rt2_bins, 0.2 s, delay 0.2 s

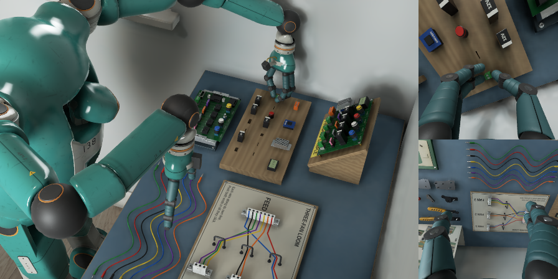R 400 -180 262, 0 0 -100, 0 100 0, 126, tips 0 -75 146, 12 74 147, -12 74 147. L 523 504 37, 1 -20 -98, -80 59 -13, 11, tips 0 15 145, 12 -14 147, -12 -13 147. Base. Camera 654 -1151 1357, -14 72 -68, 97 24 5

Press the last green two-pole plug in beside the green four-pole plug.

0 128 128 128 128 128 128 0 128 128 128 128 128 128 128 128 128 128 128 128 128 128 128 244 128 131 128 128 130 128 128 125 128 128 128 128
